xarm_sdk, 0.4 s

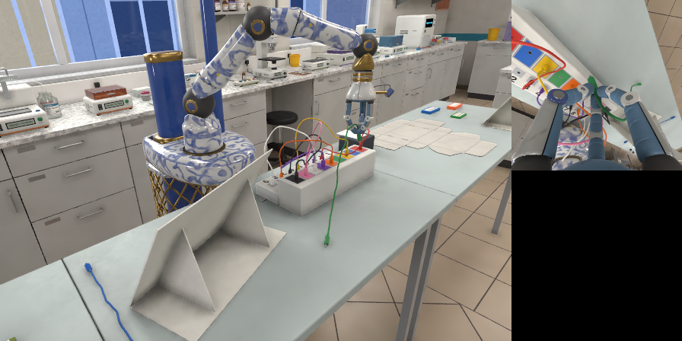R 503 315 245, 10 -13 -99, 35 -92 16, 4, tips 0 -13 147, 6 6 146, -9 4 147. Base. Camera 1071 -592 593, -70 58 -42, 65 76 -4
arm.set_servo_cartesian([503.5, 315.4, 245.4, 171.0, -2.7, 21.2])
arm.set_gripper_position(26)
arm.move_thumb(0.0, -13.3, 147.3)
arm.move_index(5.5, 5.7, 146.4)
arm.move_middle(-8.6, 3.5, 147.1)
base.move(0.0, 0.0, 0.0)

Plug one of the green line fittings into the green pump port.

arm.set_servo_cartesian([429.6, 342.4, 205.3, 170.3, -0.5, 29.9])
arm.set_gripper_position(0)
arm.move_thumb(0.0, -13.0, 147.1)
arm.move_index(0.6, 4.3, 143.8)
arm.move_middle(-2.5, 2.2, 144.4)
